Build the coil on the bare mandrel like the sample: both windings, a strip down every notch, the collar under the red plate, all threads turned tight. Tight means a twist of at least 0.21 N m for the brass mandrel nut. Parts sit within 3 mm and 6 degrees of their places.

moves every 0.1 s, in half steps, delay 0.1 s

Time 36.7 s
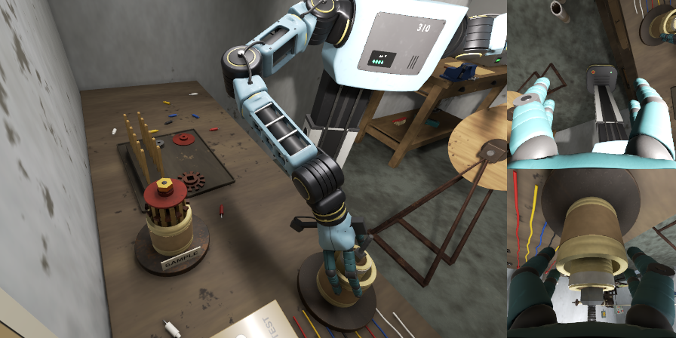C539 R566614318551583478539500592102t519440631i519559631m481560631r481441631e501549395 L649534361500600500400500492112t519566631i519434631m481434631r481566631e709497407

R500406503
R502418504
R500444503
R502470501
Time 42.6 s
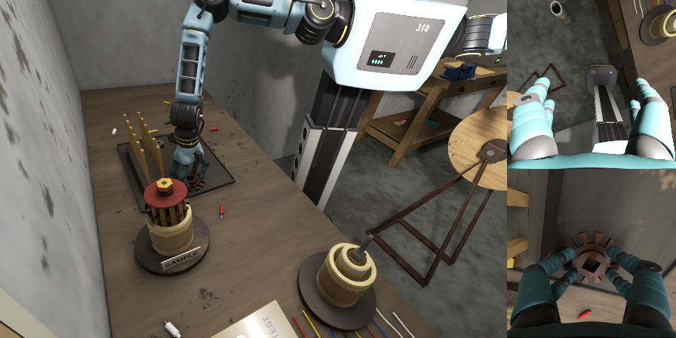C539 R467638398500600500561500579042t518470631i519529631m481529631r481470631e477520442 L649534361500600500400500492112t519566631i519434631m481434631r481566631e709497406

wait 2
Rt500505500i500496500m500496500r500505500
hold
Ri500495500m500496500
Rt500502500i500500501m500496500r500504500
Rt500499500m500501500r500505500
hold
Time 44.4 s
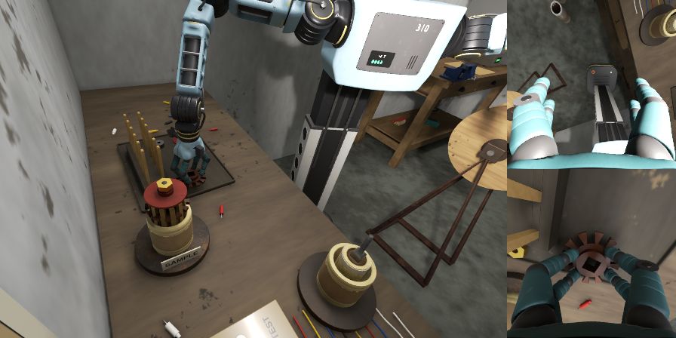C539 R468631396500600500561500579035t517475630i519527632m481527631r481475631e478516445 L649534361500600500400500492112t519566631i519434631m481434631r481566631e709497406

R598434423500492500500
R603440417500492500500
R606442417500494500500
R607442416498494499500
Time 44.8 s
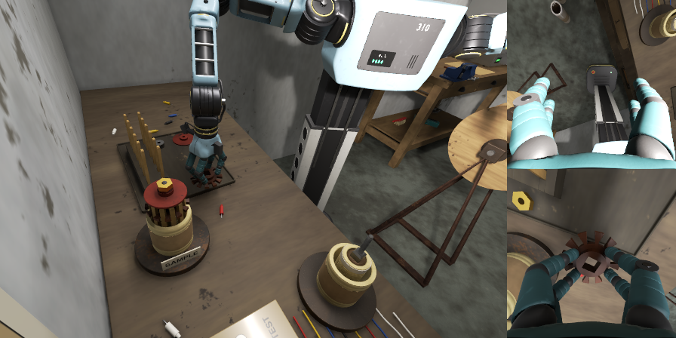C539 R483620385500600501558500582035t517475630i519526632m481527631r481475631e478517444 L649534361500600500400500492112t519566631i519434631m481434631r481566631e709497406

R609442417498494499500
R610442415498494499500
R610444415500494500500
R609444417500494500500
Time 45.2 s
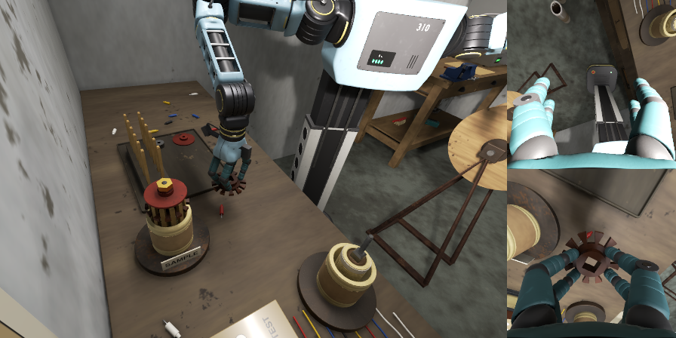C539 R501610371500600500555500583035t517475630i519526632m481527631r481475631e477523436 L649534361500600500400500492112t519566631i519434631m481434631r481566631e709497406

R607444416500492500500
R609444417
R609444417498494499500
R609444417498494499500e552538391
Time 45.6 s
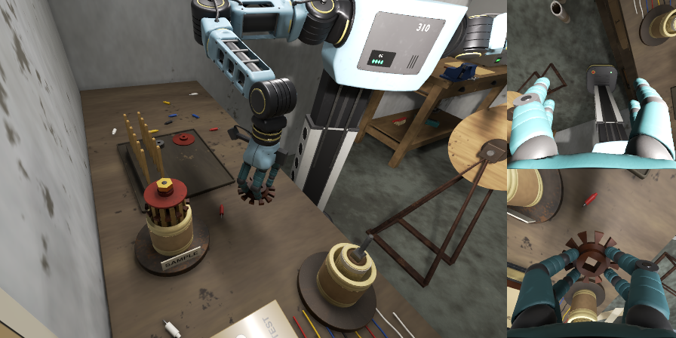C539 R518602356499600501552500585035t517475630i519526632m481527631r481475631e480532421 L649534361500600500400500492112t519566631i519434631m481434631r481566631e709497406

R609442417498492499500e561526389
R609442417
R609442417499494502500
R609444417497494500500
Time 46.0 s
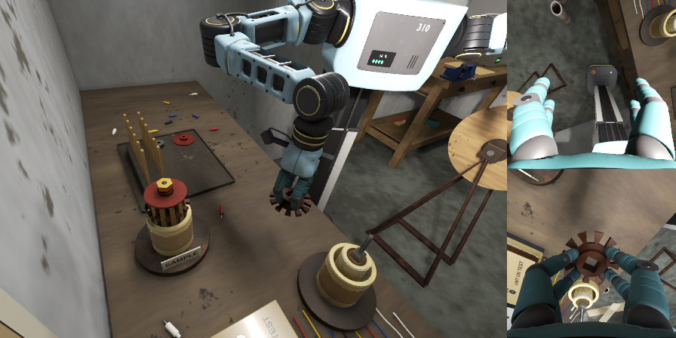C539 R535593342500600501549499587035t517475630i519526632m481527631r481475631e490537403 L649534361500600500400500492112t519566631i519434631m481434631r481566631e709497407

R609444417497492500500
R610446418498490499500
R605454421
R593470429
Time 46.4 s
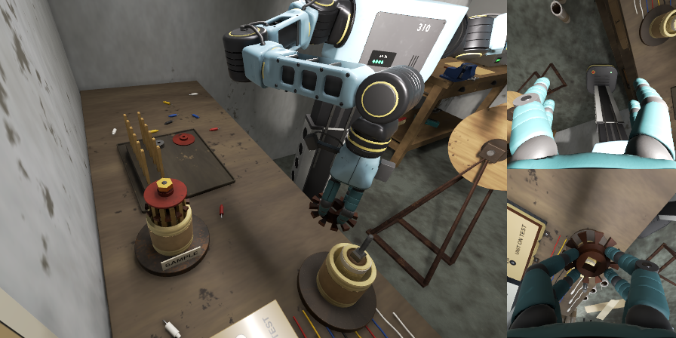C539 R553584328500600501545499589035t517475630i519526632m481527631r481475631e505537387 L649534361500600500400500492112t519566631i519434631m481434631r481566631e709497407

R570492447497498500500
R540516471
R516526490
hold
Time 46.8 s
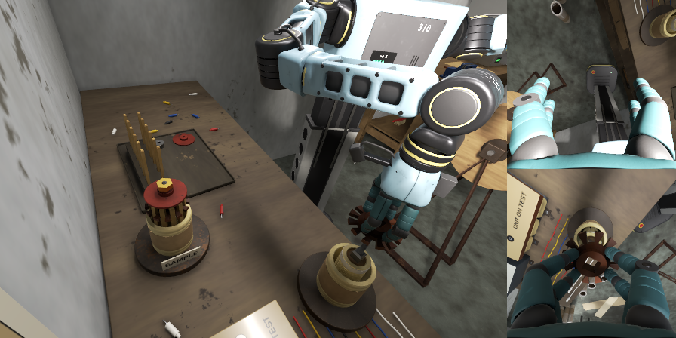C539 R566581318500600501543499590035t517475630i519526632m481527631r481475631e520536378 L650535361500600500400500492112t519566631i519434631m481434631r481566631e709497407

hold
R499502502
hold
hold
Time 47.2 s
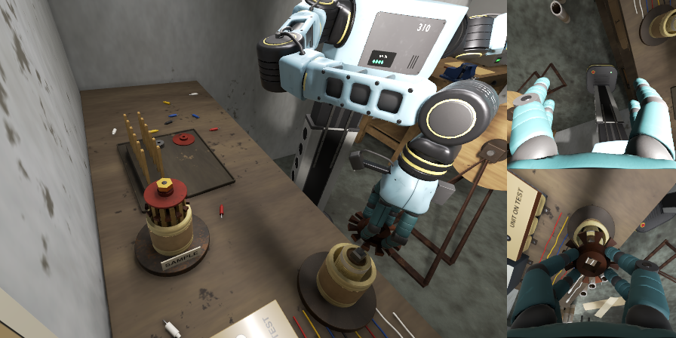C539 R566584318500600500543500590035t517475630i519526632m481527631r481475631e520537378 L649534361500600500400500492112t519566631i519434631m481434631r481566631e709497407

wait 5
R499498504
hold
hold
hold
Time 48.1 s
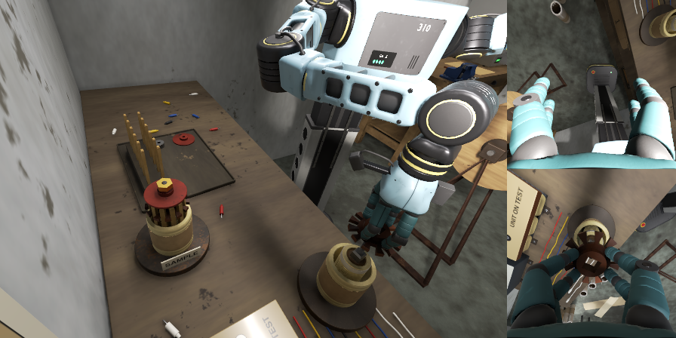C539 R566584318500600500543500590035t517475630i519526632m481527631r481475631e520537379 L649534361500600500400500492112t519566631i519434631m481434631r481566631e709497407

R497510503
R497522503500502500500
R497544503
R497558503
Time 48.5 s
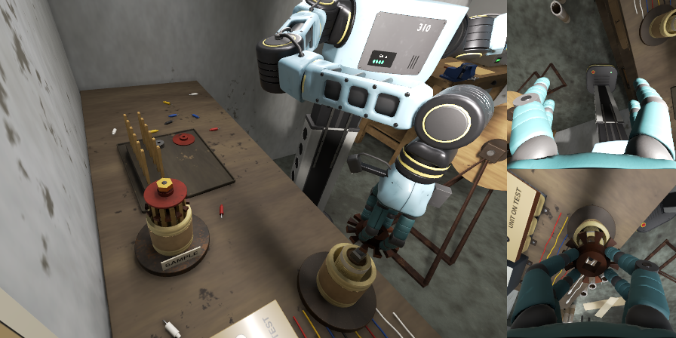C539 R566586318500600500544500590035t517475630i519526632m481527631r481475631e520537379 L649534361500600500400500492112t519566631i519434631m481434631r481566631e709497407

R499562504
R500554503
R500542503
R500530503
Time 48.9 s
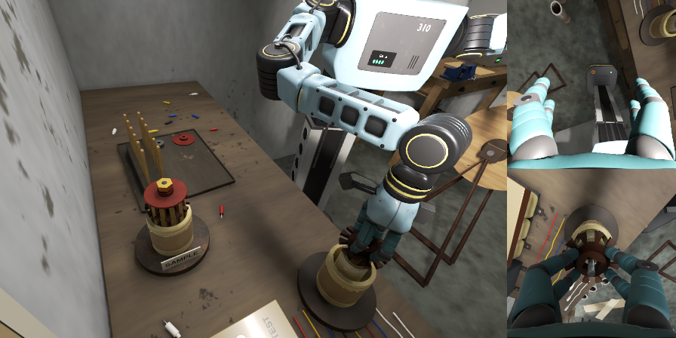C539 R566596318500600500544500590035t517475630i519526632m481527631r481475631e520541379 L649534361500600500400500492112t519566631i519434631m481434631r481566631e709497407

R500524503
R500520503
R500520503
R497520503
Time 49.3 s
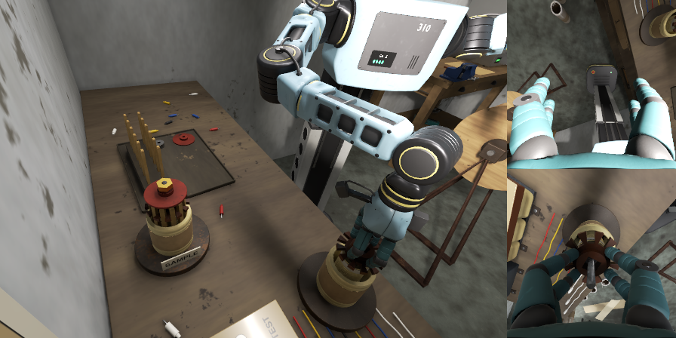C539 R566600318500600500544500590035t517475630i519526632m481527631r481475631e520543380 L649534361500600500400500492112t519566631i519434631m481434631r481566631e709497407

R497516503
hold
R499504504
hold
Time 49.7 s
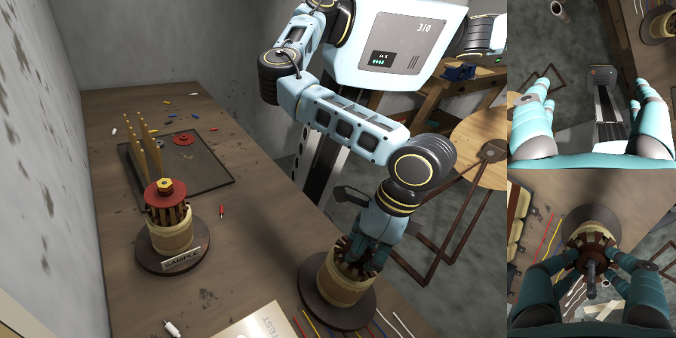C539 R566603318500600500544500590035t517475630i519526632m481527631r481475631e521544380 L649534361500600500400500492112t519566631i519434631m481434631r481566631e709497407

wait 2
Rt501511497i500481494m500481494r500518494
Rt501505499i500489497m500489497r500509497
Rt501498500i500499499m500499499r500499499
R497496503t501496501i500503500m500502500r500496500
R499478502t501496501m500503500r500496500
R495456506t502497501i500504500
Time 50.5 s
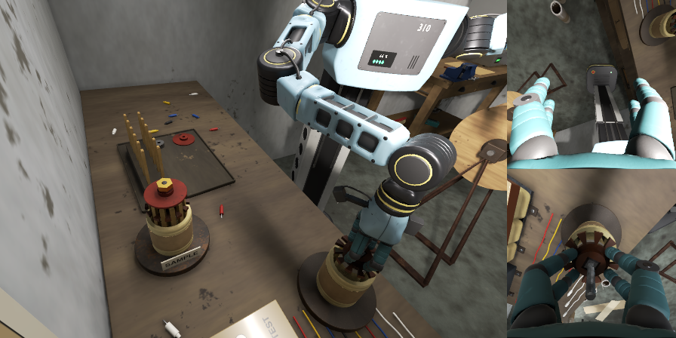C539 R566602318500600500544500590039t517472631i519527631m481527631r481473631e521544380 L650534361500600500400500492112t519566631i519434631m481434631r481566631e709497407

R473446522i500502500
R446448541500498500500t501500500
R417462560500486500500i500500499
R396476574500474500500i500499499
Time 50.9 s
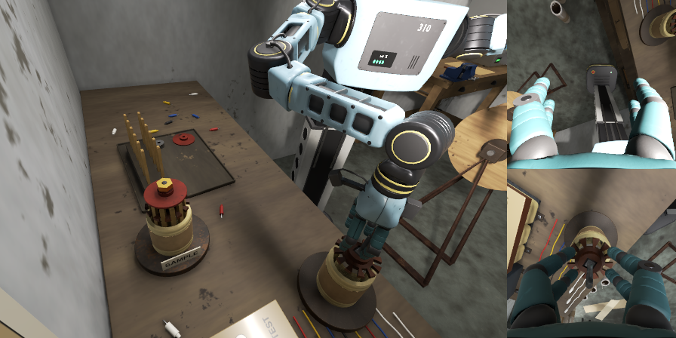C539 R561595321500600500544500590043t519470632i519530631m481529631r481471631e516542382 L650535361500600500400500492112t519566631i519434631m481434631r481566631e709497407

R384486582500464500500i500499500
R381492585503462500500
R380496587503464500500
R382498588503468500500
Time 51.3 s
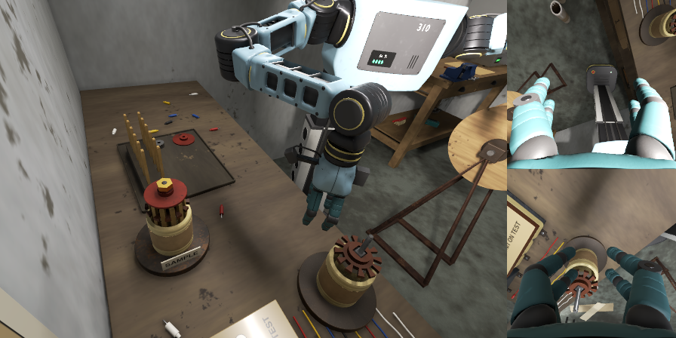C539 R543592334500600499526501596042t519471631i519529631m481529631r481471631e498539394 L649534361500600500400500492112t519566631i519434631m481434631r481566631e709497407

R380498587502470501500
R382498588502470501500
R380498587502470501500
R380498587502470501500
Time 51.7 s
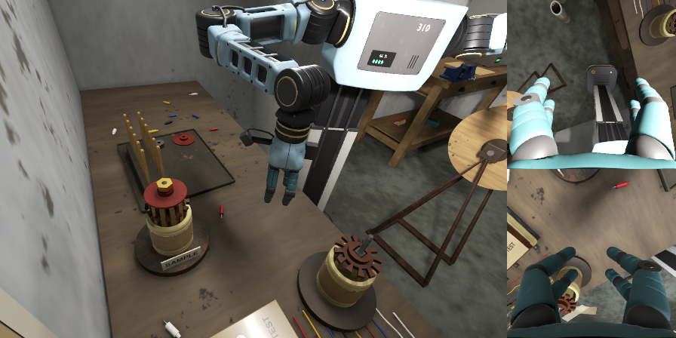C539 R523592348500600499509501600042t519471631i519529631m481529631r481471631e485534411 L649534361500600500400500492112t519566631i519434631m481434631r481566631e709497407

R380498587502470501500
R383496587502470501500
R383496587502470501500
R383496587502470501500e496448602
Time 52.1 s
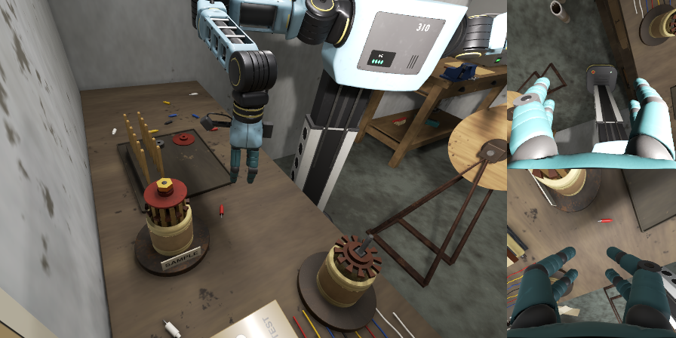C539 R503592361500600499492501600042t519471631i519529631m481529631r481471631e478525430 L649534361500600500400500492112t519566631i519434631m481434631r481566631e709497407

R381496585500470500500e504452596
R383498587500470500500e509460590
R383498587502470501500
R383498587502470501500
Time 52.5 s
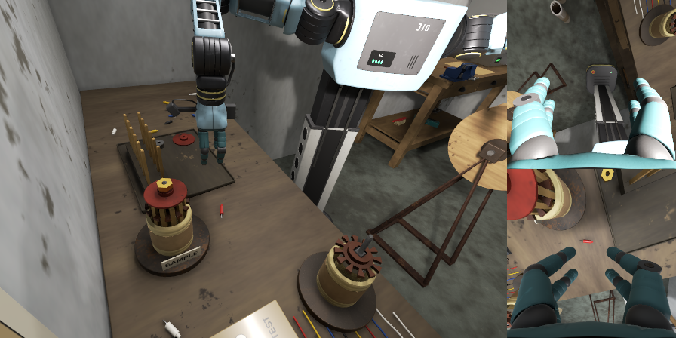C539 R484592375500600499475501597042t519471631i519529631m481529631r481471631e478516447 L649534361500600500400500492112t519566631i519434631m481434631r481566631e709497406

R383498587502468501500
R383498587502466501500
R384500585502464501500
R387502582502464501500e513496537
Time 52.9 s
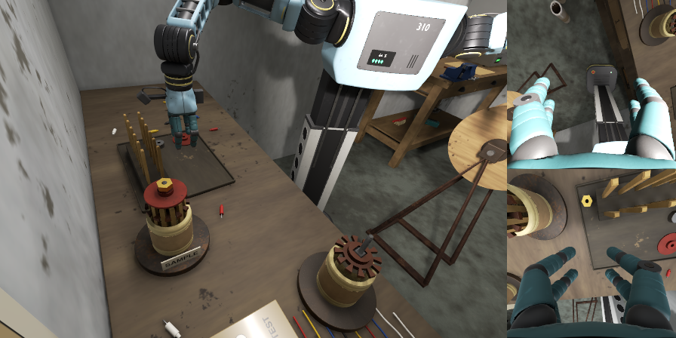C539 R464592388501600500458500591042t519471631i519529631m481529631r481471631e481511458 L649534361500600500400500492112t519566631i519434631m481434631r481566631e709497406

R399510574499472502500
R417520563
R446530541
R473534522
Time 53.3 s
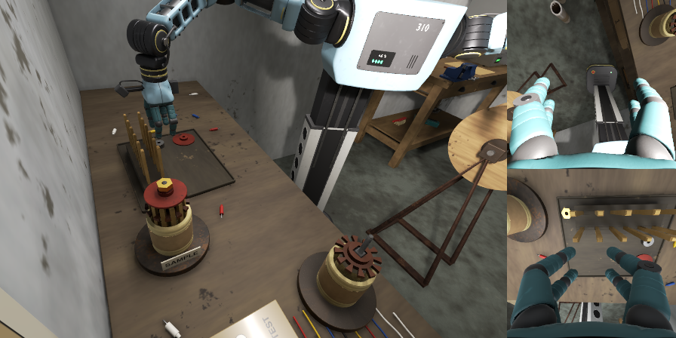C539 R448594400501600500446501584042t519471631i519529631m481529631r481471631e482511463 L649534361500600500400500492112t519566631i519434631m481434631r481566631e709497406

R492526509
R499514504
hold
hold
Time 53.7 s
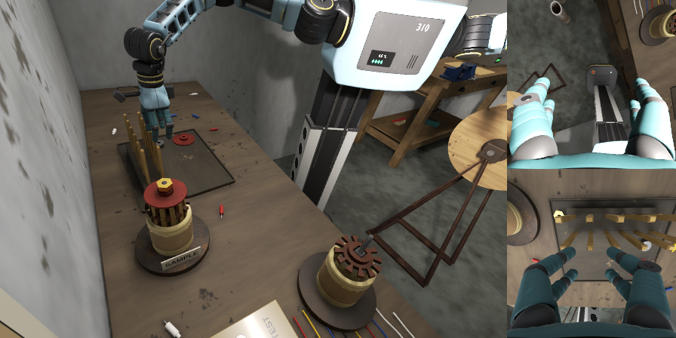C539 R445599401500600500445500584042t519471631i519529631m481529631r481471631e482512462 L649534361500600500400500492112t519566631i519434631m481434631r481566631e709497406

hold
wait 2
R504498501
R506498500
hold
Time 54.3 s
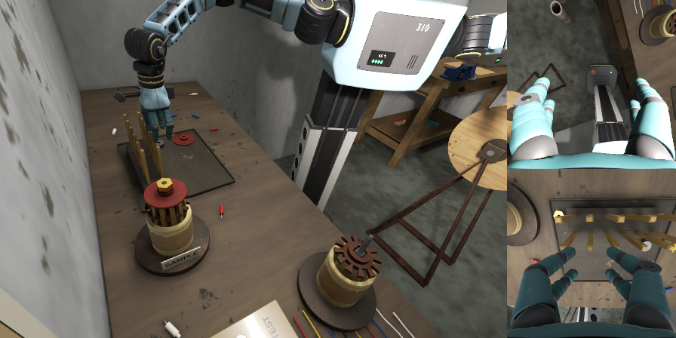C539 R446599401500600500445500584042t519471631i519529631m481529631r481471631e482512462 L649534361500600500400500492112t519566631i519434631m481434631r481566631e709497406

hold
hold
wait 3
R502508501500502500500t500512500i500488500m500489500r500511500
R502516501
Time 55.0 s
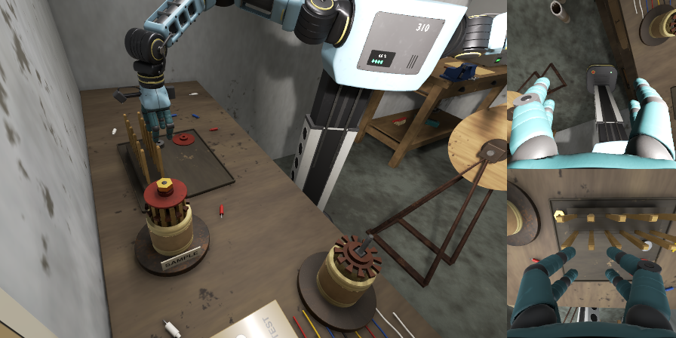C539 R446599401500600500445500584041t519471631i519528631m481529631r481471631e482512462 L649534361500600500400500492112t519566631i519434631m481434631r481566631e709497406

R502520501t500503500i500498500m500498500r500502500
R503520503t500505498i500492498m500492498r500508498
R503518503t500503500i500497500m500496500r500504500
R503516503t500506499i500493499m500494499r500506499
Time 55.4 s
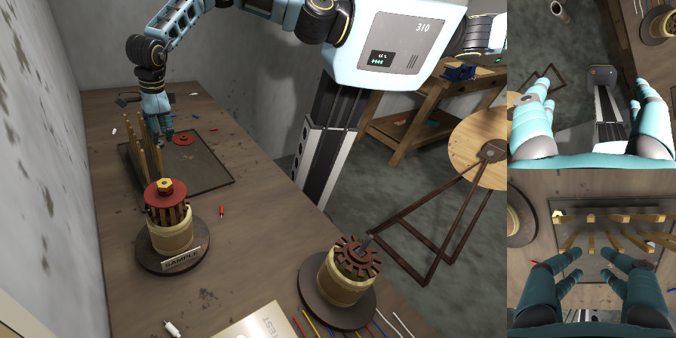C539 R446602401500600500446500584021t519481631i519519631m481520630r481480630e481513460 L649534361500600500400500492112t519566631i519434631m481434631r481566631e709497406

Rt500509497i500488496m500489496r500511496
Rt500502500i500498500m500498500r500502500
Rt500497501i500504501m500502501r500498501
R500500503t500495502i500507502m500505503r500495503
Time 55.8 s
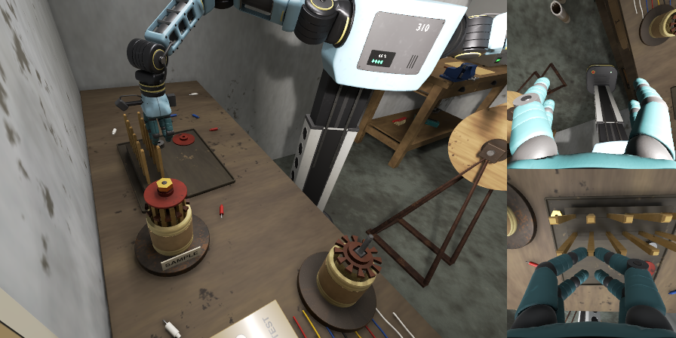C539 R446604401500600500446500584009t519487630i519512629m481513629r481487629e481513460 L649534361500600500400500492112t519566631i519434631m481434631r481566631e709497406

Ri500504502
Rt500499500i500502501
R502498501
Rt500505500i500494500m500494500r500506500
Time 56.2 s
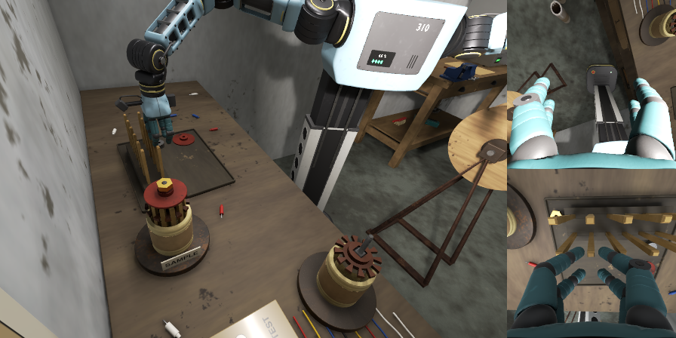C539 R446604401500600500446500584018t519483631i519517631m481517631r481483631e481513460 L649534361500600500400500492112t519566631i519434631m481434631r481566631e709497406

hold
Rt500505500i500494500m500494500r500506500
Rt500505500i500494500m500494500r500506500
Rt500505500i500494500m500494500r500506500
